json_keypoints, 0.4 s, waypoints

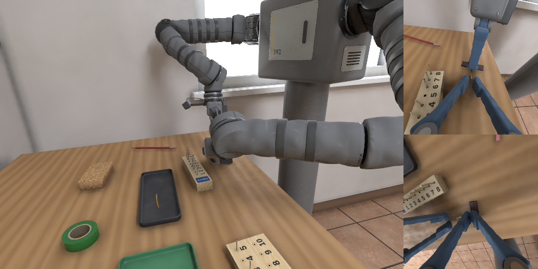R 364 -54 820, 10 19 -98, -46 -87 -21, 0. L 392 8 825, -33 -75 -57, -92 40 0, 10. Camera 729 560 1128, -43 -84 -33, -88 47 -5
{"right": {"points": [352.2, -76.5, 937.2, 368.4, -45.6, 821.9, 359.3, -62.9, 817.8]}, "left": {"points": [430.9, 98.2, 893.4, 378.0, 13.9, 824.8, 405.5, 2.0, 824.7]}}

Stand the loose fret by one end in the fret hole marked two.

{"right": {"points": [352.2, -76.7, 936.1, 368.4, -45.8, 820.8, 359.3, -63.2, 816.7]}, "left": {"points": [414.5, 74.6, 885.0, 364.4, -11.5, 816.3, 392.3, -22.4, 816.3]}}
